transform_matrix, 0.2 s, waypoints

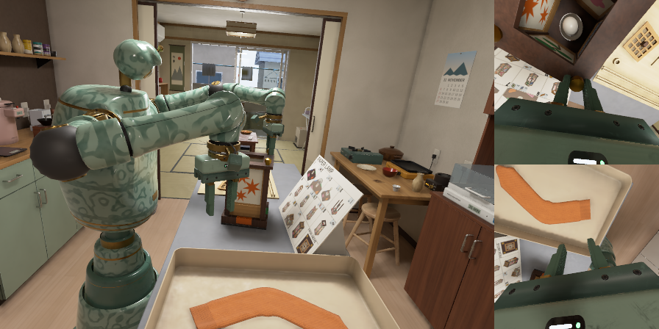R 419 -418 1120, 0 0 -100, -86 -51 0, 40. L 588 130 1117, -1 0 -100, -21 98 0, 24. Base. Camera 444 -992 1405, 5 95 -30, 100 -2 7
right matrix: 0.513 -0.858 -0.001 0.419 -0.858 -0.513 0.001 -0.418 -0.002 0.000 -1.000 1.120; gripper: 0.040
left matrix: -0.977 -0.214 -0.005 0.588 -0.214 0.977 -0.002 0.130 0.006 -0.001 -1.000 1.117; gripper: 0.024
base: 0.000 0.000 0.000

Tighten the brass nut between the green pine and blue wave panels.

right matrix: 0.513 -0.858 -0.001 0.419 -0.858 -0.513 0.001 -0.418 -0.001 0.000 -1.000 1.120
left matrix: -0.982 -0.187 0.001 0.588 -0.187 0.982 -0.008 0.130 0.001 -0.008 -1.000 1.117; gripper: 0.015
